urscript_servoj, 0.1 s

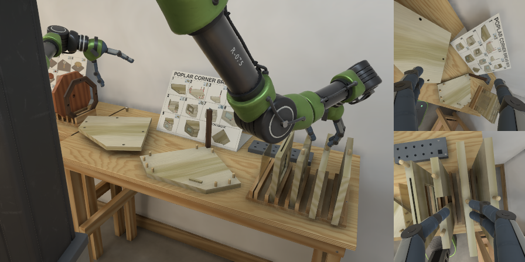R joints 46 32 70 43 -106 66, 559 -585 214, 25 -9 -96, -29 -96 1, 35, tips 0 -27 146, 12 26 147, -12 26 147. L joints 12 37 64 74 -77 95, 778 183 320, 40 -48 -78, 26 -76 60, 126, tips 0 75 145, 12 -74 147, -12 -74 147. Torso joints 828. Base. Camera -421 -355 654, 90 15 -42, 18 -98 2
servoj([0.8017, 0.5514, 1.2254, 0.7511, -1.8489, 1.1524]) # right
rq_move(184) # right
set_thumb([0.000, -0.027, 0.146]) # right
set_index([0.012, 0.026, 0.147]) # right
set_middle([-0.012, 0.026, 0.147]) # right
servoj([0.2094, 0.6515, 1.1185, 1.2967, -1.3353, 1.6509]) # left
rq_move(0) # left
set_thumb([0.000, 0.075, 0.145]) # left
set_index([0.012, -0.074, 0.147]) # left
set_middle([-0.012, -0.074, 0.147]) # left
set_torso([0.828])
set_base([0.000, 0.000, 0.0000])

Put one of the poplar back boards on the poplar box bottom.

servoj([0.8220, 0.6225, 1.0797, 0.7241, -1.8313, 1.0596]) # right
servoj([0.2103, 0.6509, 1.1191, 1.2977, -1.3361, 1.6501]) # left
set_base([0.000, 0.000, 0.0001])
